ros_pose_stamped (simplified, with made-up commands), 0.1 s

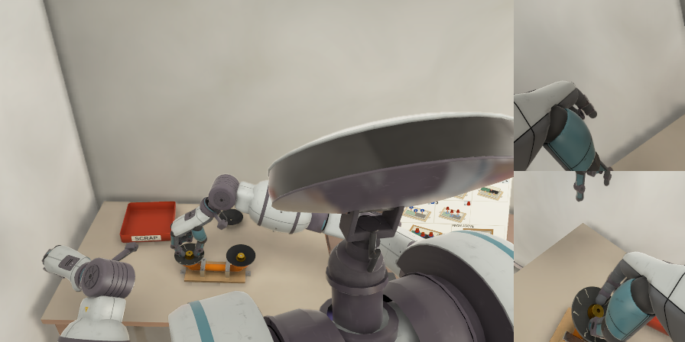R 689 130 97, -1 -1 -100, 32 95 -2, 12, tips 21 35 153, 24 80 155, 9 56 78. L 621 455 191, 46 20 -86, -50 -74 -44, 72, tips 21 5 153, 22 -121 154, 8 -54 93. Base. Camera -144 243 980, 77 -30 -57, -34 -94 4
right_pose: {position: {x: 0.6889, y: 0.1299, z: 0.0967}, orientation: {x: -0.162, y: -0.987, z: 0.007, w: 0.006}}
right_gripper: {position: 0.0124}
right_thumb: {thumb_x: 0.0207, thumb_y: 0.0353, thumb_z: 0.1531}
right_index: {index_x: 0.0237, index_y: 0.0805, index_z: 0.1546}
right_middle: {middle_x: 0.0091, middle_y: 0.0558, middle_z: 0.0784}
left_pose: {position: {x: 0.6213, y: 0.4551, z: 0.1911}, orientation: {x: -0.914, y: 0.311, z: -0.192, w: 0.176}}
left_gripper: {position: 0.0719}
left_thumb: {thumb_x: 0.0214, thumb_y: 0.0048, thumb_z: 0.1535}
left_index: {index_x: 0.0217, index_y: -0.1208, index_z: 0.1543}
left_middle: {middle_x: 0.0080, middle_y: -0.0541, middle_z: 0.0930}
base: {forward: 0.0000, left: 0.0000, turn_left: 0.000}

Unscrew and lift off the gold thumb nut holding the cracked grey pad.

right_pose: {position: {x: 0.6882, y: 0.1303, z: 0.0969}, orientation: {x: -0.345, y: -0.939, z: 0.003, w: 0.004}}
right_gripper: {position: 0.0127}
right_thumb: {thumb_x: 0.0209, thumb_y: 0.0349, thumb_z: 0.1531}
right_index: {index_x: 0.0237, index_y: 0.0807, index_z: 0.1546}
right_middle: {middle_x: 0.0091, middle_y: 0.0553, middle_z: 0.0814}
left_pose: {position: {x: 0.6214, y: 0.4554, z: 0.1912}, orientation: {x: -0.914, y: 0.310, z: -0.192, w: 0.176}}
left_thumb: {thumb_x: 0.0215, thumb_y: 0.0050, thumb_z: 0.1532}
left_index: {index_x: 0.0217, index_y: -0.1209, index_z: 0.1543}
left_middle: {middle_x: 0.0080, middle_y: -0.0542, middle_z: 0.0931}
base: {forward: 0.0000, left: 0.0001, turn_left: 0.000}
